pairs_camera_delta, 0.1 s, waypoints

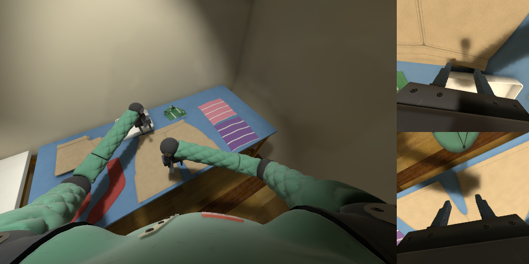R -134 197 784, 0 61 79, -94 27 -21, 57. L -395 -16 1006, 0 61 79, -92 31 -24, 53. Base. Camera 1667, 0 -61 -79

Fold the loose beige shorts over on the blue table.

R: position x=-59 y=+41 z=-16 rotation rx=+0.1 ry=-0.2 rz=+0.5 grip=-4 | L: position x=-15 y=+6 z=+1 rotation rx=+0.0 ry=-0.1 rz=+0.1 grip=-3 | base forward=+0 left=+0 turn_left=+0.0
